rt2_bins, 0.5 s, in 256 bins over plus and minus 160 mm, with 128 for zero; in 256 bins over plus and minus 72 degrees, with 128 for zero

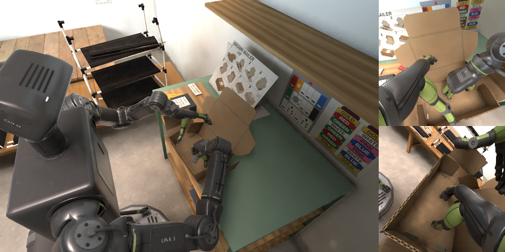R 457 75 798, 1 -1 -100, -14 99 -1, 69, tips 15 4 124, 24 88 126, 6 88 125, -9 41 66, -21 39 60. L 458 132 916, 10 -49 -86, -98 -18 -2, 96, tips 15 35 107, 21 -129 108, 4 -130 109, -12 -130 105, -31 -125 84. Base. Camera 206 -403 1611, 26 62 -74, 92 -39 -1

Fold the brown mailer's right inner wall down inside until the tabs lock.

0 124 101 128 128 128 124 98 128 128 128 128 128 128 128 128 129 128 128 128 128 128 128 127 121 127 128 128 124 0 128 128 128 128 128 128 128 128 128 128 128 128 128 128 128 128 128 128
